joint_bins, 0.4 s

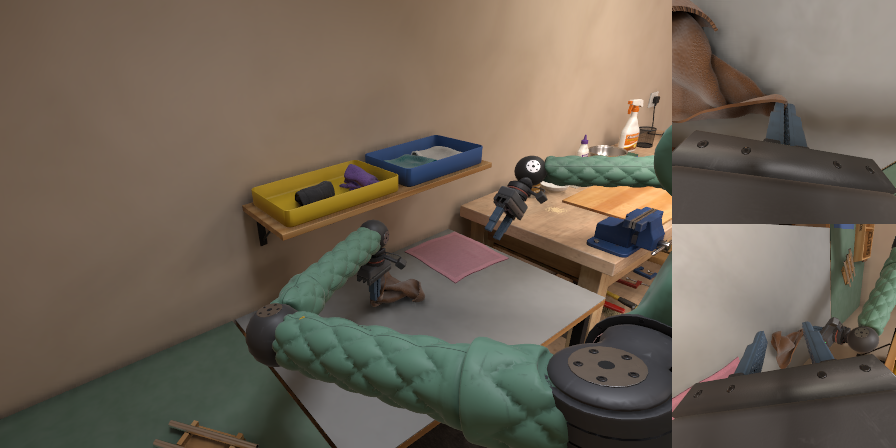R joints 87 77 -88 118 126 -62 31, 639 -319 259, 0 71 -71, 0 71 71, 50. L joints 78 23 -87 88 78 -87 80, 825 -20 72, 1 0 -100, -25 97 0, 4. Torso joints 654. Camera -49 678 856, 75 -50 -43, -57 -82 -6

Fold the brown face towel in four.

128 128 128 128 128 128 128 117 129 144 127 154 129 127 89 0 128
